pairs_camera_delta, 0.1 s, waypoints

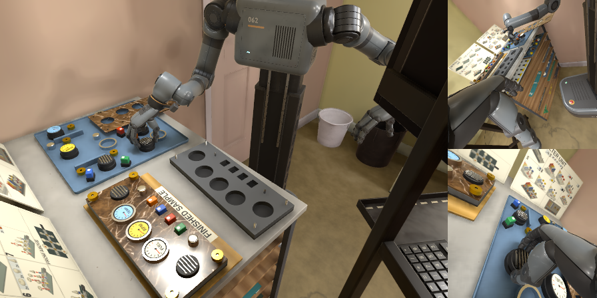R -283 -29 1062, -1 80 60, -92 23 -32, 46, tips 16 14 124, 26 75 125, 6 78 124, -13 40 66. L 488 -49 963, -1 80 60, 100 -4 7, 96, tips 17 13 122, 29 -106 123, 6 -107 125, -18 -107 121. Base. Camera 1533, 1 -80 -60

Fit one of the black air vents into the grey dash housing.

R: position x=+0 y=+0 z=+0 grip=-17 thumb thumb_x=+2 thumb_y=+20 thumb_z=-3 index index_x=-1 index_y=-8 index_z=-1 middle middle_x=+0 middle_y=-10 middle_z=-2 ring ring_x=+0 ring_y=+0 ring_z=-3 | L: position x=-1 y=+0 z=+0 rotation rx=+0.2 ry=-0.3 rz=-0.1
